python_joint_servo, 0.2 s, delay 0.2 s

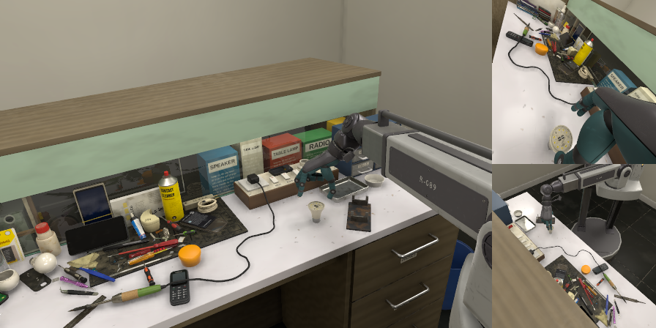R joints 61 85 94 36 -73 -67, 434 -469 104, 0 9 -100, 100 1 0, 72, tips 15 4 122, 24 91 123, 6 91 123, -9 31 78, -19 32 71. Torso joints 615. Camera 278 444 653, 34 -84 -43, -94 -34 -8
arm.servo_j([1.071, 1.477, 0.094, 0.630, -1.269, -1.177])
arm.gripper.move(0.072)
arm.move_thumb(0.015, 0.004, 0.122)
arm.move_index(0.024, 0.091, 0.123)
arm.move_middle(0.006, 0.091, 0.123)
arm.move_ring(-0.009, 0.031, 0.078)
arm.move_little(-0.019, 0.032, 0.071)
torso.move(0.615)

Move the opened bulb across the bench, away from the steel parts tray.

arm.servo_j([1.076, 1.421, 0.100, 0.642, -1.226, -1.216])
arm.gripper.move(0.064)
arm.move_thumb(0.015, 0.008, 0.122)
arm.move_index(0.024, 0.088, 0.123)
arm.move_middle(0.006, 0.088, 0.123)
arm.move_little(-0.018, 0.032, 0.070)
